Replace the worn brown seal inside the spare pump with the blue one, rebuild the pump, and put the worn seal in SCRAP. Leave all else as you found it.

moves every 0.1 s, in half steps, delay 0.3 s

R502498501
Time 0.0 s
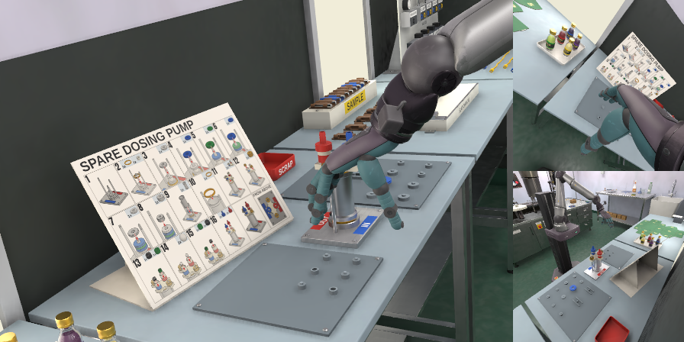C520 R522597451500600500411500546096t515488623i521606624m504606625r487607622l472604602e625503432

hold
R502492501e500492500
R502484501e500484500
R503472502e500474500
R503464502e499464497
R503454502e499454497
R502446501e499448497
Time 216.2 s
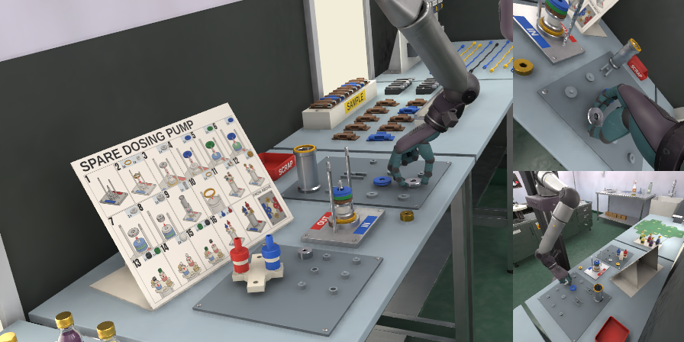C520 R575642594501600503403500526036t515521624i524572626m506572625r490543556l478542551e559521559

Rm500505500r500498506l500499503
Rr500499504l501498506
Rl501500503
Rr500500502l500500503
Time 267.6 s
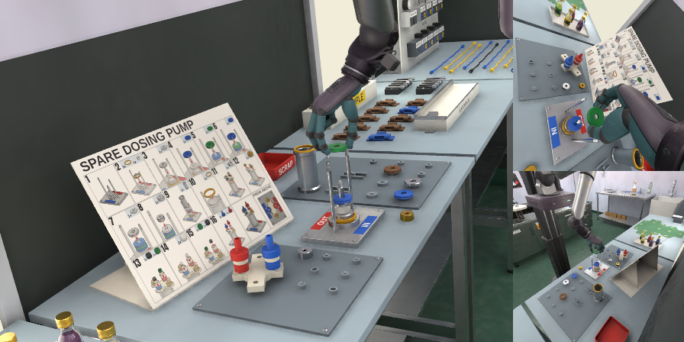C520 R528602553499600503403500474036t515520624i524571625m507572625r490543556l478541551e538478516

R503570499
R503556499
R503540499
R502530501
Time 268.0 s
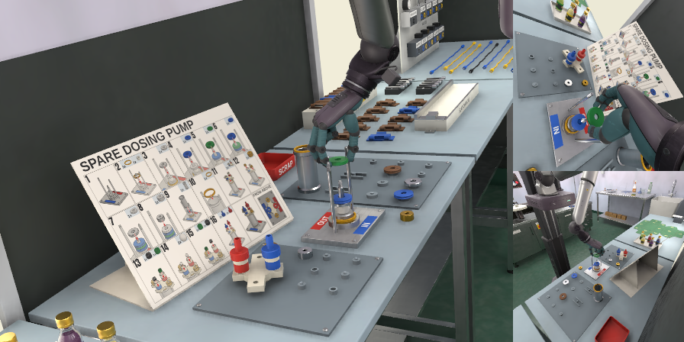C520 R528610553499600503403500474036t515520624i524571625m507572625r490543556l478541551e537485518

R504530500e497530501
R502534501e497532501
R503538499e499538502
R502540501
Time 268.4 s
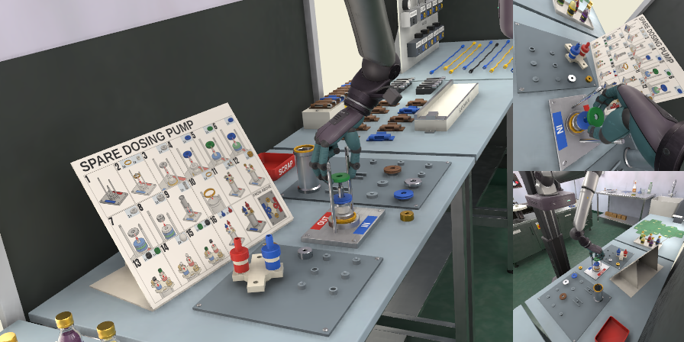C520 R528619553499600503403500474036t515520624i524571625m507572625r490543556l478541551e536493520

R504534502
R502522501
R502512501
R502506501
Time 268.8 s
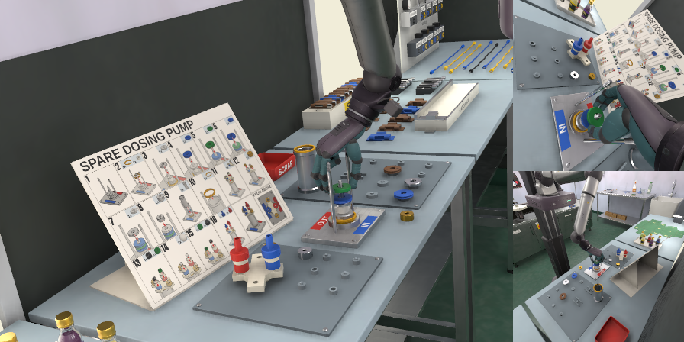C520 R528625553499600503403500474036t515520624i524571625m507572625r490543556l478541551e536499521

hold
hold
Rt501507499i499497500m499497500
Rt500502500i500499500m500499500
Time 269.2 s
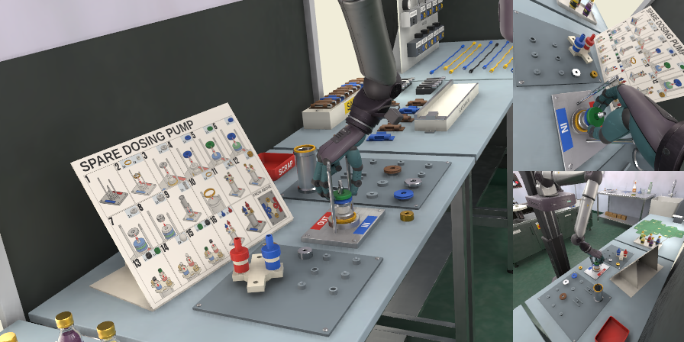C520 R528627553499600503403500474036t515520624i524571625m507572625r490543556l478541551e536501521

Rt500499500i500501500m500501500
Rt500497500i500503500m500503500
Rt500495500i500505500m500505500
Rt499493500i500507500m500507500r500498504l500500502
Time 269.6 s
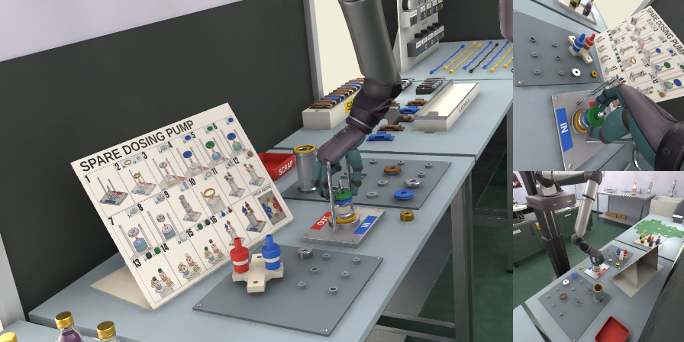C520 R528627553499600503403500474038t516519625i524572625m506572625r490543556l478541551e536501521

Rt499496500r500499503l501498505
R503498499r500498506l501499504
Rr500499504
Rr500500504l500500502
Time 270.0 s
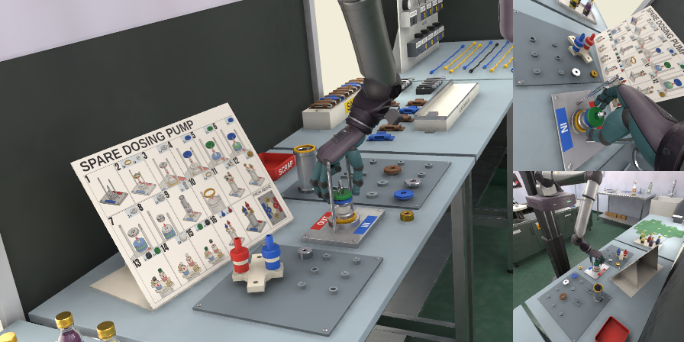C520 R528628553499600503403500474051t515513625i524579625m506579625r490542559l478541554e536501521

Rr500500502
Rr500500502l500500502
R502496501r500500502
R503482499r500500502l501500501
R503464499
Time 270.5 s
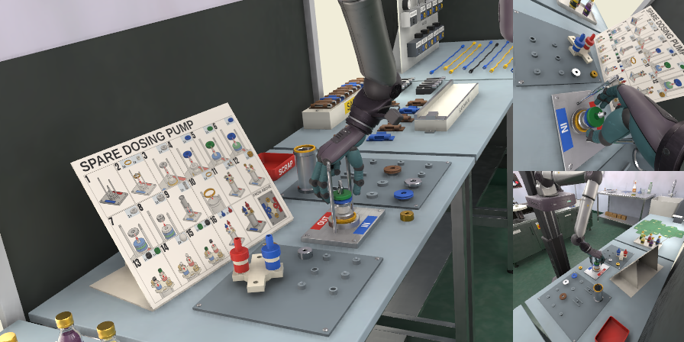C520 R528628553499600503403500474052t515513625i524580625m506580625r490541564l478540557e536501521

R504436500r500499501l501499501
R504412500
R504392502e506406476
R509386505500502500500e512402474
